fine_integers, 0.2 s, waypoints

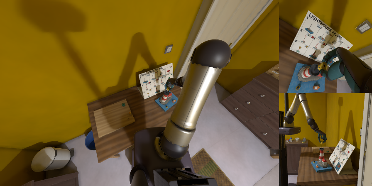R 525 -142 1066, 0 0 -100, 97 25 0, 19, tips 16 29 124, 24 64 125, 6 63 126, -10 43 56, -22 42 51. Base. Camera 14 150 1751, 56 -3 -83, -5 -100 0
52476,-14153,106576,19247,24788,12,1940,1565,2881,12437,2428,6360,12550,622,6283,12552,-998,4307,5608,-2197,4222,5078,0,0,0

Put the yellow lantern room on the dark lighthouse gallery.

52354,-14240,105953,19174,24699,142,452,1720,4467,11957,2286,5516,12292,587,5463,12277,-1009,4331,5604,-2161,4223,5068,-6,1,0
